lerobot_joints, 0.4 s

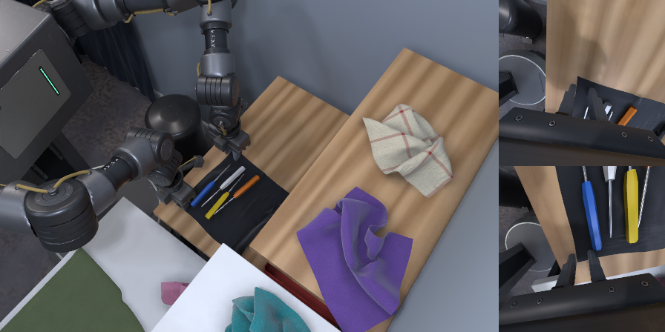R joints 101 -6 -113 93 -66 8 -68, 470 26 814, 2 0 -100, 97 -22 2, 23. L joints 105 26 -124 103 -61 7 61, 527 223 814, 2 0 -100, 97 -23 2, 24. Torso joints 644. Base. Camera 858 -269 1842, -23 41 -88, 90 44 -3
{"right_j1.pos": 100.8, "right_j2.pos": -6.2, "right_j3.pos": -112.7, "right_j4.pos": 92.9, "right_j5.pos": -66.1, "right_j6.pos": 8.3, "right_j7.pos": -68.1, "right_grip.pos": 21, "left_j1.pos": 105.5, "left_j2.pos": 26.2, "left_j3.pos": -123.8, "left_j4.pos": 102.6, "left_j5.pos": -60.7, "left_j6.pos": 6.8, "left_j7.pos": 61.0, "left_grip.pos": 21, "t1.pos": 643.9, "forward.pos": 0.0, "left.pos": 0.0, "turn_left.pos": 0.0}

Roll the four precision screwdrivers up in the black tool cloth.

{"right_j1.pos": 100.5, "right_j2.pos": -6.3, "right_j3.pos": -112.9, "right_j4.pos": 92.4, "right_j5.pos": -66.0, "right_j6.pos": 8.1, "right_j7.pos": -68.3, "right_grip.pos": 18, "left_j1.pos": 105.2, "left_j2.pos": 26.2, "left_j3.pos": -123.7, "left_j4.pos": 102.4, "left_j5.pos": -60.6, "left_j6.pos": 6.5, "left_j7.pos": 61.3, "left_grip.pos": 18, "t1.pos": 643.8, "forward.pos": -0.1, "left.pos": 0.0, "turn_left.pos": 0.0}
